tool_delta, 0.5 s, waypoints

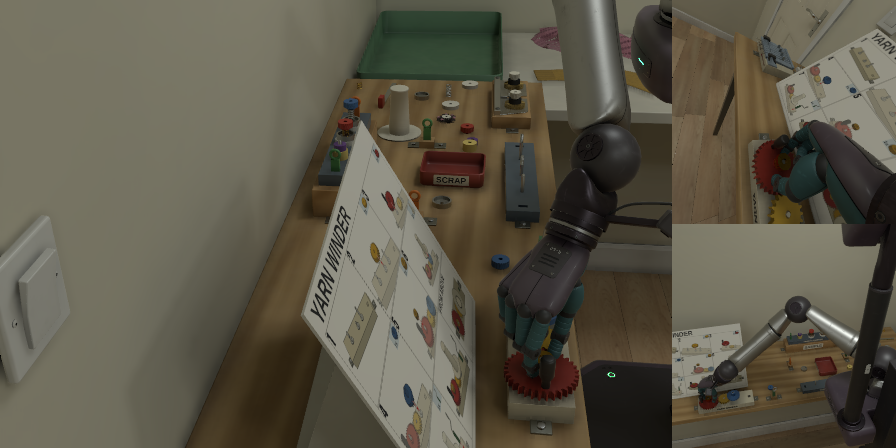R 217 622 800, 0 100 -1, -71 0 -70, 16, tips 14 25 124, 15 69 125, 7 44 70, -10 41 62, -22 40 56. Base. Camera 673, -2 48 88, 100 3 0

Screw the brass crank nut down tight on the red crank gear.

R500500500500500500493t502507500i500501500m499500505r500499504l501499504 B500500500
